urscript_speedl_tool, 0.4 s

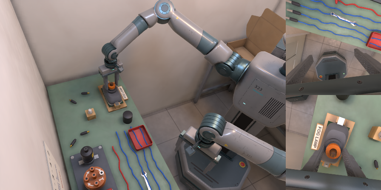R -105 983 865, -1 100 0, -83 0 -56, 56. L 271 832 354, 0 100 0, -77 0 64, 128. Base. Camera 1096, 7 77 63, 100 -9 0

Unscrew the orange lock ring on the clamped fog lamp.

speedl(in_tool([0.001, -0.001, 0.001, 0.01, -0.01, 2.13]), a=5) # right
rq_move(143) # right
speedl(in_tool([0.000, 0.000, 0.000, 0.00, 0.00, 0.00]), a=5) # left
rq_move(0) # left
set_base([0.000, 0.000, 0.000])
